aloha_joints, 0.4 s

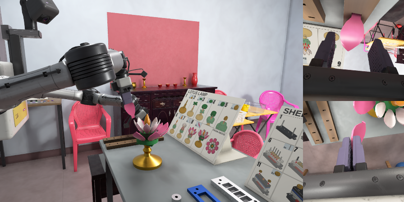R joints 108 36 -93 109 93 -88 -109, 514 -129 1034, 24 0 -97, 3 -100 0, 4. L joints 74 20 -81 82 40 -74 66, 686 71 853, 63 2 -78, -2 100 1, 59. Torso joints 224. Base. Camera 302 -934 1178, 37 91 -17, 93 -38 0
[1.293, 0.355, -1.409, 1.428, 0.692, -1.286, 1.148, 0.63, 1.881, 0.631, -1.624, 1.894, 1.624, -1.541, -1.907, 0.04, 0.224, 0.000, 0.000, 0.000]

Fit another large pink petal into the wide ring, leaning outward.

[1.293, 0.353, -1.410, 1.427, 0.692, -1.286, 1.148, 0.63, 1.879, 0.651, -1.750, 2.075, 1.408, -1.575, -2.365, 0.00, 0.225, 0.000, 0.000, 0.000]
